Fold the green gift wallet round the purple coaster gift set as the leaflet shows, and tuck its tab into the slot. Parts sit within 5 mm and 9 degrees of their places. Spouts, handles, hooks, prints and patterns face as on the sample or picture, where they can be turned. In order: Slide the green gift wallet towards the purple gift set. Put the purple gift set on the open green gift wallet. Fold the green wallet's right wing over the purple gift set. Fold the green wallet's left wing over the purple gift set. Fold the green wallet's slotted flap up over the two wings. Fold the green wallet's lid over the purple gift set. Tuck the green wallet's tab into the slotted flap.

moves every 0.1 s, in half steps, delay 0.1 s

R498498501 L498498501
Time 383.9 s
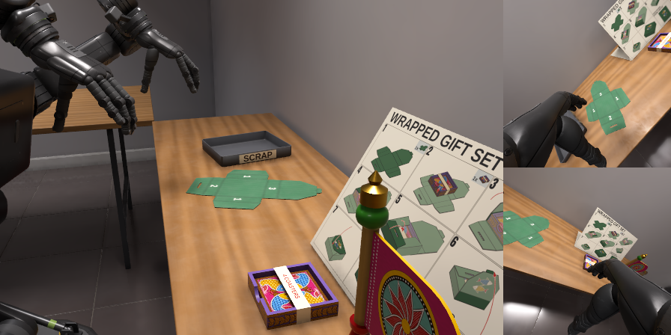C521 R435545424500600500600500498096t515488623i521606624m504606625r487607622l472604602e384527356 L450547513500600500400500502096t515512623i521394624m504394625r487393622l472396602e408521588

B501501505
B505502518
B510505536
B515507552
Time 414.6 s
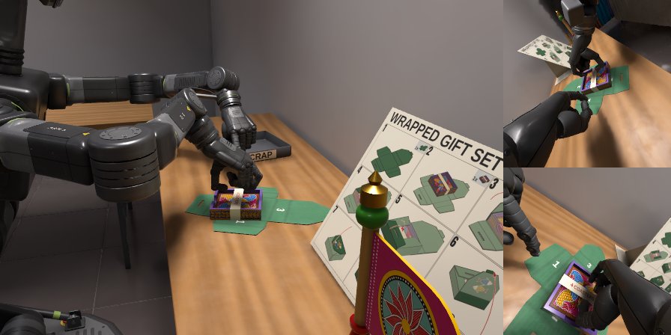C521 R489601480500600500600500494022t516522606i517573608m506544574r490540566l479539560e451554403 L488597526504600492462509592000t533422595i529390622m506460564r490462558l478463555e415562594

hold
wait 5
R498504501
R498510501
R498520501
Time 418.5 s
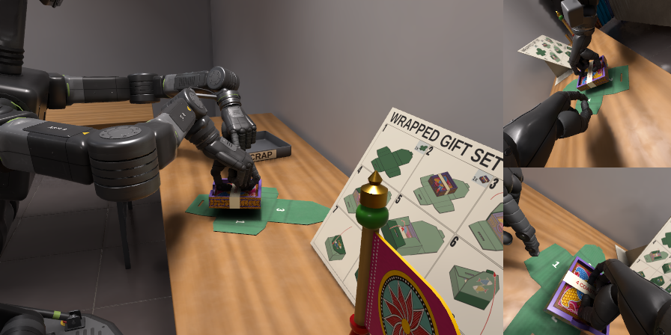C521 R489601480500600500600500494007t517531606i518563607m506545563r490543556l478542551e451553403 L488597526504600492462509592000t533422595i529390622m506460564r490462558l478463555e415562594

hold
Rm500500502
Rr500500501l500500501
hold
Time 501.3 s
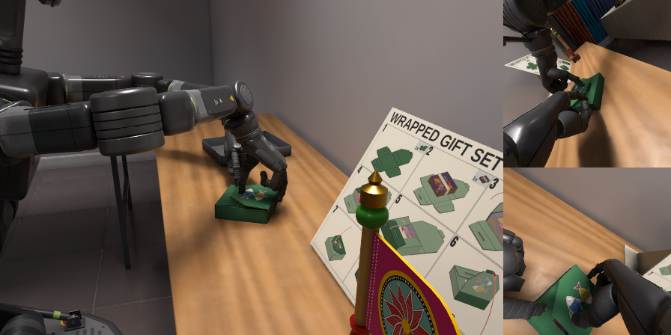C521 R504600478478598501598522497049t515503625i515590626m506544574r491541566l479539560e453540409 L490605509505598480475521595000t533422595i529390621m506460564r490462558l478463555e420560585

R492500501500500496500
R490502502500500494500
R490502502501500491500 Li498509504
R492504501500500489500t500499499
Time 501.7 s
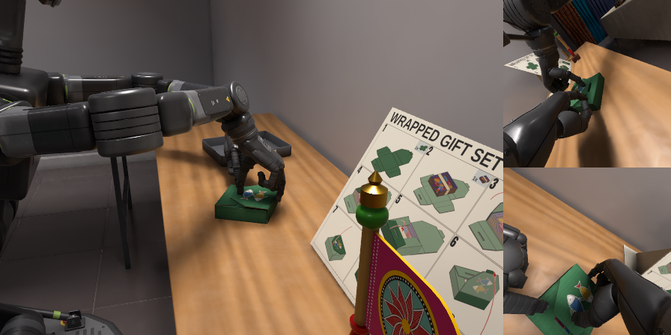C521 R503601479481598501598519497048t515504625i515591626m506544574r491541566l479539560e453540408 L490605509505598480475521595000t533422595i529390621m506460564r490462558l478463555e420560585

R492504501501500491500e498498494
R494504502500500494500e499498498 Li497510503
R496504502e501500502 Li497511503
Rt500499500e501500502
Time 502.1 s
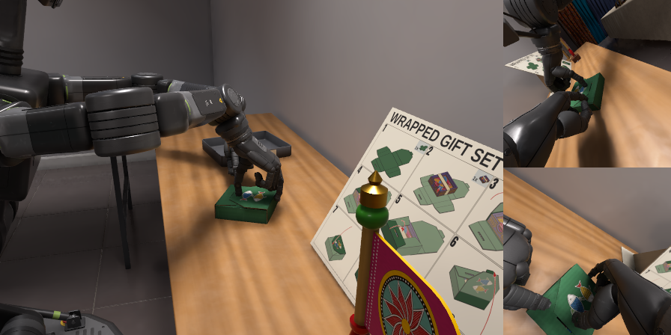C521 R502601479487599501599513497049t515504624i515591625m506544574r491541566l479539560e452539407 L489605509505598479475521595000t533422595i529390622m506460564r490462558l478463555e420561585

Li497509502
Rt499498501 Li498508502
hold
Ri500498500
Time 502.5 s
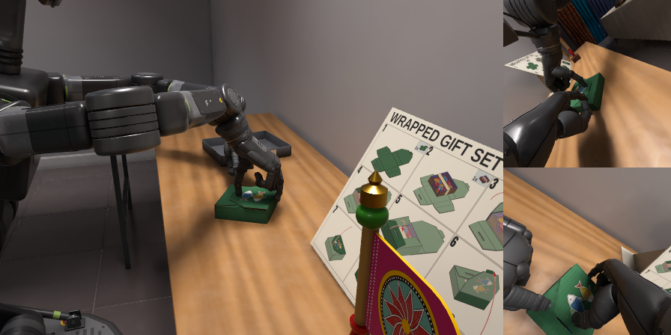C521 R502601479487599501599513497049t515503624i515591625m506544574r491541566l479539560e452539407 L490605509505598479475521595000t533422595i529390621m506460564r490462558l478463555e420560585

Rt500499500 Li497509503
Rt501499500
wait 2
R496498502t501499500
R496488500i501498500
R496470500t502499500 L496512502
R494452496t500497500i501500500 L494506502
R483440485t499492500i500507500 L495492504
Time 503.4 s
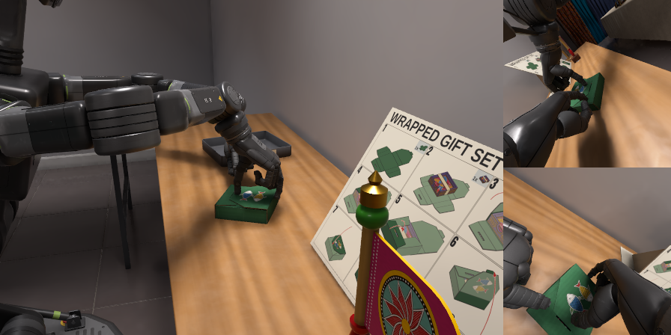C521 R502599479487599501599513497051t516502624i515592625m506544574r491541566l479539560e452538406 L490605509505598480475521595000t533422595i529390621m506460564r490462558l478463555e420560585

R473436472t499488499i500511500 L494478507i498508503
R462432460t500489498i500512498e470474458 L487460516
R453432455t500494499 L478446526i501499500
R450434453 L473432539i502493498
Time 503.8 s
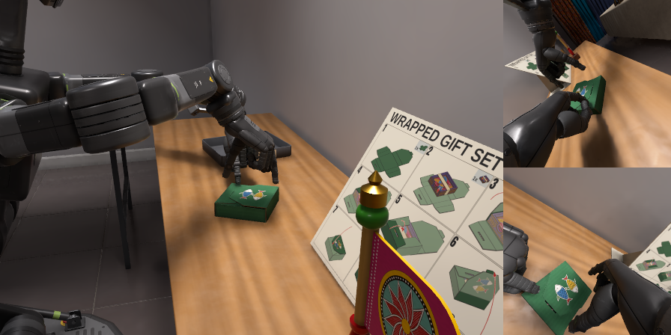C521 R497587473487599501599513497068t515491624i515603625m506544574r491541566l479539560e447534400 L489601510504598482475518595000t533422595i526398624m506460564r490462558l478463555e419557586

R456444457 L468432548i502493497e475462543
R471458471 L469430550i501495498
R482474484 L470436547
R491486495 L476448536
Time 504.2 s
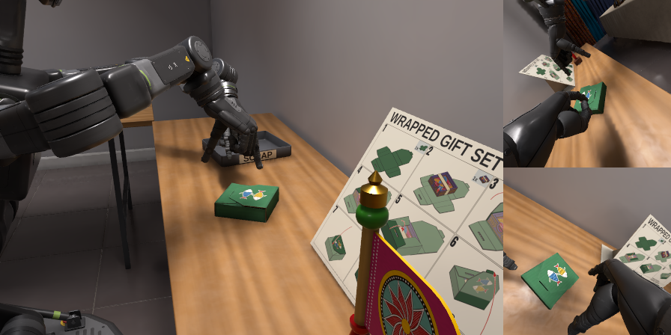C521 R489575465487599501599513497070t515488623i516601625m506544574r491541566l479539560e440532392 L483587519505598483475517595000t533422595i528391622m506460564r490462558l478463555e414549595

R495492498 L484466524
L491484510
R498496501 L495494504
hold
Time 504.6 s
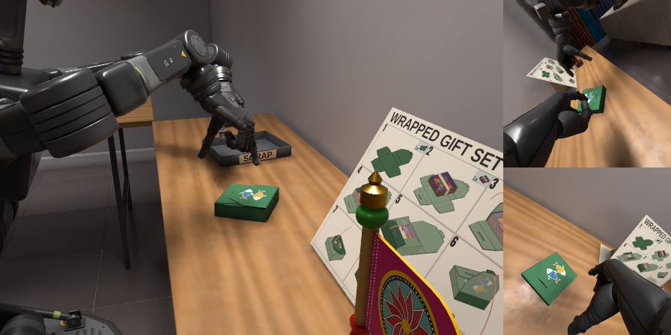C521 R488574464487599501599513497069t515488623i516601625m506544574r491541566l479539560e439532391 L480580524505598483475517595000t533422595i529390621m506460564r490462558l478463555e411546599

hold
hold
hold
R498498501
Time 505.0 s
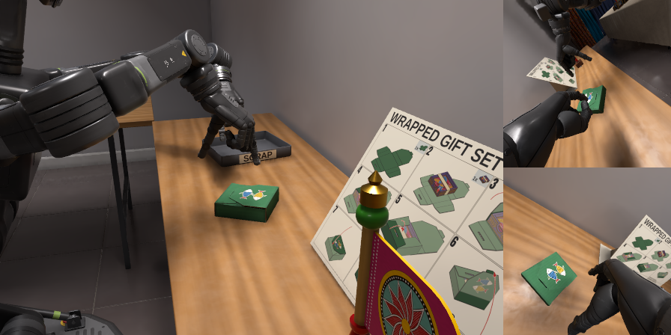C521 R488573464487599501599513497069t515488623i516601625m506544574r491541566l479539560e439532391 L480580524505598483475517595000t533422595i529390621m506460564r490462558l478463555e411546599

hold
hold
hold
hold
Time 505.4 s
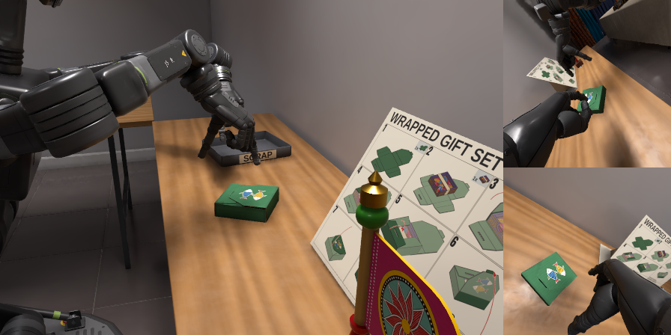C521 R488573464487599501599513497069t515488623i516601625m506544574r491541566l479539560e439532391 L480580524505598483475517595000t533422595i529390621m506460564r490462558l478463555e411546599

done
